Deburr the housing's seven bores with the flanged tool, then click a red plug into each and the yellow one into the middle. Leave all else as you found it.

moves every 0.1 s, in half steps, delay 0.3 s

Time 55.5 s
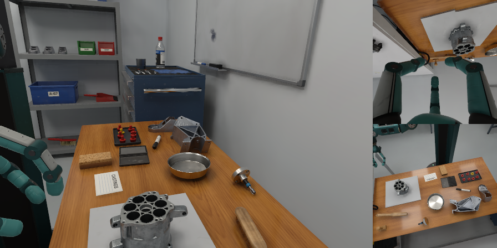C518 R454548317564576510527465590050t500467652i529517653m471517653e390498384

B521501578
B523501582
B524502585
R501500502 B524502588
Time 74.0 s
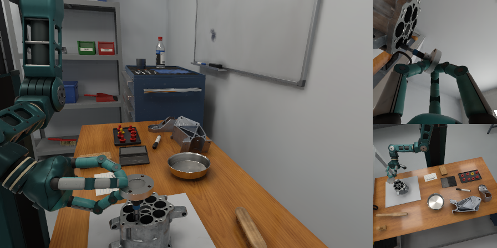C518 R472558345600500505500400500005t500480652i505503648m495503651e407533407

R480504519
R474506511
R472506502
R473506492
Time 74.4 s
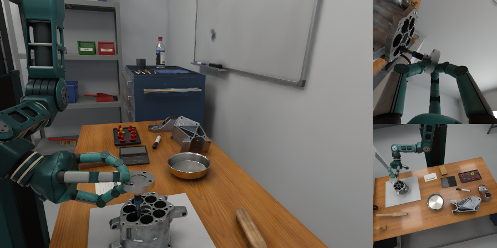C518 R471559350600500505500400501005t500480652i505503648m495503651e406535412

R478504483
R486502475
R495502476
R498502493
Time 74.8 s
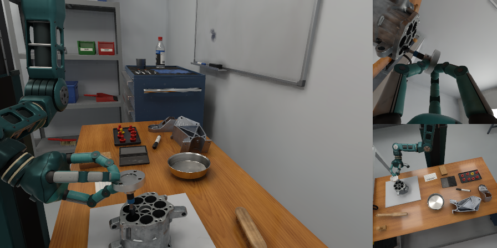C518 R466559350600499505499400501005t500479653i505503648m495503651e405535413

R500500515
R505500526
R513498527
R521498521
